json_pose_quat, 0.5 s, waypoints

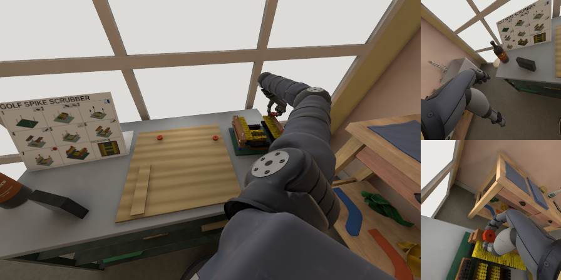R 235 -839 135, 0 0 -100, -84 -55 0, 27, tips 14 23 125, 24 64 125, 6 65 125, -10 43 56, -22 42 51. L 402 303 461, 0 0 -100, -100 0 0, 96, tips 15 12 123, 21 -106 124, 4 -106 125, -13 -107 122, -28 -104 102. Base. Head -52 44. Camera 101 -65 603, 44 -57 -70, -79 -61 0
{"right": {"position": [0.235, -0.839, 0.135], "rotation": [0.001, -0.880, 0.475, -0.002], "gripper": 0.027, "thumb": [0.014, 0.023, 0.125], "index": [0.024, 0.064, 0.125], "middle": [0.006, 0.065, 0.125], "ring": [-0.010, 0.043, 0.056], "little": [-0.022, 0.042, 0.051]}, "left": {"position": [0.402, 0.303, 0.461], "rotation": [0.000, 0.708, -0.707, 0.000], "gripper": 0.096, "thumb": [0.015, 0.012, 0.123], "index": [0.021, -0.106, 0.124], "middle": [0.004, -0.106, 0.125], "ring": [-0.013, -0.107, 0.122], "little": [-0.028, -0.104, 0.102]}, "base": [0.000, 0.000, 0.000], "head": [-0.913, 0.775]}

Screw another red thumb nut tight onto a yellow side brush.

{"right": {"position": [0.215, -0.876, 0.137], "rotation": [0.001, -0.934, 0.358, 0.000], "gripper": 0.042, "thumb": [0.015, 0.018, 0.124], "index": [0.024, 0.075, 0.125], "middle": [0.007, 0.075, 0.125], "ring": [-0.010, 0.040, 0.059], "little": [-0.021, 0.040, 0.056]}, "left": {"position": [0.401, 0.303, 0.462]}}
